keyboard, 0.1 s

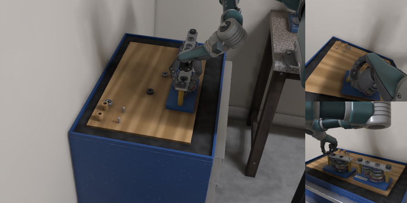R 123 708 993, -17 97 -18, -92 -9 39, 35, tips 10 19 124, 24 67 125, 6 71 125, -10 41 61, -22 40 56. Base. Camera 831, 2 62 78, 100 -3 0

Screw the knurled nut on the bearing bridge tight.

> q7 x4 thumb 1 1 0 ring 0 0 1
